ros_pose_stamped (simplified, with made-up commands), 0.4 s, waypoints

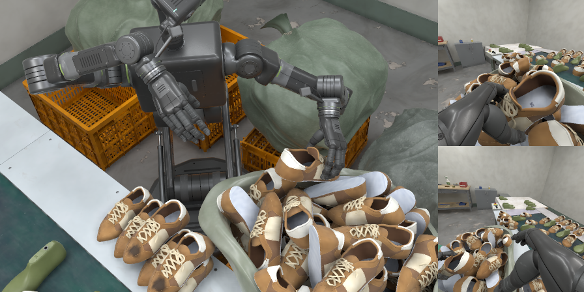R 486 85 1227, 1 54 -84, 98 16 11, 96, tips 15 -12 123, 21 106 124, 4 106 125, -13 107 122, -28 104 102. L 447 376 968, 36 -50 -78, -88 -45 -12, 78, tips 15 -1 125, 20 -94 125, 4 -95 126, -13 -92 122, -27 -90 109. Camera 1428 171 2151, -67 -3 -74, 4 100 -8
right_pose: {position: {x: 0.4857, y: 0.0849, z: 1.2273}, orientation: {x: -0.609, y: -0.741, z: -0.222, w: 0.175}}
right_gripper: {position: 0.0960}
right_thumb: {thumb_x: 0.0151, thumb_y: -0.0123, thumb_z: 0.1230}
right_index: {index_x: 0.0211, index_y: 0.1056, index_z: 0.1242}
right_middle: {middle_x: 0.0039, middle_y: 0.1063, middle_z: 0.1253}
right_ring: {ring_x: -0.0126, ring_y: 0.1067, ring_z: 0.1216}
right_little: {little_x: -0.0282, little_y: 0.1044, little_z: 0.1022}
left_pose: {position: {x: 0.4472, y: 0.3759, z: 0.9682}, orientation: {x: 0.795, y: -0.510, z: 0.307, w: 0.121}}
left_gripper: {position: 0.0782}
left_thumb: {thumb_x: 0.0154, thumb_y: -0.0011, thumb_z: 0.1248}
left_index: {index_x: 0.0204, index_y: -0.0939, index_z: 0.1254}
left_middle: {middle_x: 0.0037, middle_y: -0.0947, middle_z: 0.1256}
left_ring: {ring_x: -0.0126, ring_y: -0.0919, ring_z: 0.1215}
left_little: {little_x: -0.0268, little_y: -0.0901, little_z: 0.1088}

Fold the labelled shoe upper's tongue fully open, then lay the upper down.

right_pose: {position: {x: 0.4835, y: 0.0762, z: 1.2292}, orientation: {x: -0.609, y: -0.742, z: -0.219, w: 0.176}}
right_thumb: {thumb_x: 0.0150, thumb_y: -0.0126, thumb_z: 0.1234}
left_pose: {position: {x: 0.4496, y: 0.3773, z: 0.9229}, orientation: {x: 0.798, y: -0.504, z: 0.308, w: 0.120}}
left_gripper: {position: 0.0643}
left_thumb: {thumb_x: 0.0168, thumb_y: -0.0411, thumb_z: 0.1198}
left_index: {index_x: 0.0199, index_y: -0.0710, index_z: 0.1254}
left_middle: {middle_x: 0.0046, middle_y: -0.0822, middle_z: 0.1243}
left_ring: {ring_x: -0.0118, ring_y: -0.0861, ring_z: 0.1213}
left_little: {little_x: -0.0281, little_y: -0.0922, little_z: 0.1086}
